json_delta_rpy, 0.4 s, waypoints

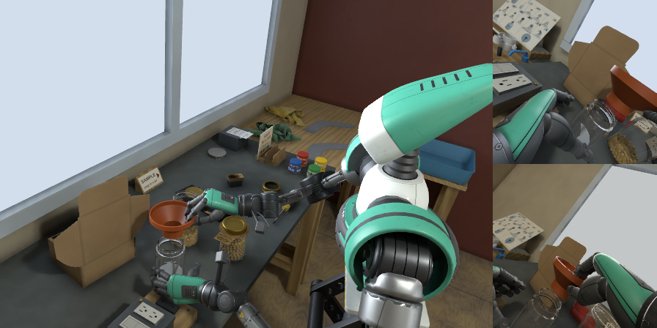R 503 16 200, 69 20 -69, 67 17 72, 0, tips 15 38 124, 24 51 125, 5 51 125, -10 43 56, -22 42 51. L 509 94 89, 47 -80 -37, -86 -51 1, 96, tips 15 12 123, 21 -106 124, 4 -106 125, -13 -107 122, -28 -104 102. Base. Camera 232 819 862, 15 -86 -49, -97 -23 11

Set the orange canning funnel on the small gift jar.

{"right": {"position": {"x": 4.3, "y": 6.6, "z": -9.4}, "rotation": {"roll": 3.1, "pitch": 9.6, "yaw": 0.2}, "thumb": {"thumb_x": 2.9, "thumb_y": 17.2, "thumb_z": -6.4}, "index": {"index_x": -2.1, "index_y": -7.2, "index_z": -3.0}, "middle": {"middle_x": -0.2, "middle_y": -6.6, "middle_z": -3.5}, "ring": {"ring_x": -0.1, "ring_y": 0.2, "ring_z": 0.0}, "little": {"little_x": 0.6, "little_y": -0.8, "little_z": 0.6}}, "left": {"position": {"x": 0.1, "y": 0.1, "z": 0.0}, "rotation": {"roll": 0.1, "pitch": 0.0, "yaw": 0.1}, "thumb": {"thumb_x": 0.0, "thumb_y": -0.1, "thumb_z": 0.0}, "index": {"index_x": 0.0, "index_y": 0.1, "index_z": 0.0}, "middle": {"middle_x": 0.0, "middle_y": 0.1, "middle_z": 0.0}, "ring": {"ring_x": 0.0, "ring_y": -0.1, "ring_z": 0.0}}, "base": {"forward": 0.0, "left": 0.1, "turn_left": 0.0}}
